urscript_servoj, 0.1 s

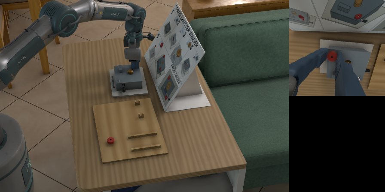R joints -38 63 51 0 66 -131, 616 453 66, -1 -1 -100, -20 -98 1, 26. Torso joints 244. Base. Camera 442 -1268 1239, 10 78 -61, 99 -13 -2
servoj([-0.6601, 1.1063, 0.8896, -0.0040, 1.1508, -2.2795])
rq_move(180)
set_torso([0.244])
set_base([0.000, 0.000, 0.0000])

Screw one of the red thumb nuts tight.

servoj([-0.6652, 1.1042, 0.8938, -0.0095, 1.1461, -2.0717])
rq_move(255)
set_base([0.000, 0.000, -0.0001])
